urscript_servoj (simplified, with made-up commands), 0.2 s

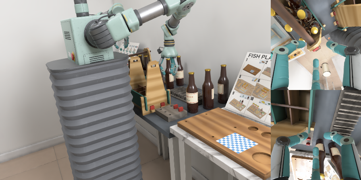R joints 111 19 -126 108 -93 69 -99, 444 -85 208, -6 0 -100, 92 -39 -5, 48, tips 0 -32 146, 28 16 146, -28 16 147. L joints 105 70 -85 130 -116 124 -71, 347 319 349, 0 -3 -100, 0 -100 3, 63, tips 0 39 147, 34 -20 147, -34 -20 147. Torso joints 495. Base. Camera -257 -1132 538, 39 86 -31, 89 -44 -11
right: servoj([1.9346, 0.3398, -2.1950, 1.8813, -1.6206, 1.1970, -1.7332])
right: rq_move(170)
right: set_thumb([0.000, -0.032, 0.146])
right: set_index([0.028, 0.016, 0.146])
right: set_middle([-0.028, 0.016, 0.147])
left: servoj([1.8412, 1.2192, -1.4829, 2.2651, -2.0262, 2.1700, -1.2473])
left: rq_move(143)
left: set_thumb([0.000, 0.039, 0.147])
left: set_index([0.034, -0.020, 0.147])
left: set_middle([-0.034, -0.020, 0.147])
set_torso([0.495])
set_base([0.000, 0.000, 0.0000])

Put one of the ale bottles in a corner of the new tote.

right: servoj([2.0106, 0.4676, -2.2276, 1.9021, -1.6107, 1.2415, -1.6880])
right: rq_move(169)
right: set_thumb([0.000, -0.032, 0.147])
right: set_index([0.027, 0.016, 0.146])
right: set_middle([-0.028, 0.015, 0.147])
left: set_thumb([0.000, 0.040, 0.146])
left: set_index([0.035, -0.020, 0.147])
left: set_middle([-0.035, -0.020, 0.147])
set_base([0.000, 0.000, -0.0003])
